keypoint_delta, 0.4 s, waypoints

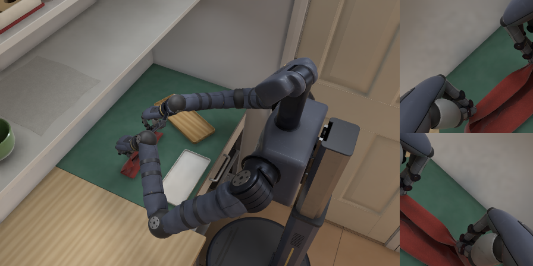R -197 1223 1117, -11 99 4, -94 -11 32, 0, tips 15 41 124, 23 45 124, 6 47 124, -10 43 56, -22 42 51. L -267 1221 977, -9 99 6, 82 11 -57, 0, tips 15 -47 124, 24 -48 125, 6 -45 124, -10 -43 56, -22 -42 51. Base. Camera 2105, 1 74 67, 100 -2 0

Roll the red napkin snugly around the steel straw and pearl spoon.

R564531471469496510470491510t505536479i494484491m498484489r500500500l500500500 L563531465472498519472492518t505464478i493517491m498516489r500500500l500500500 B500500500
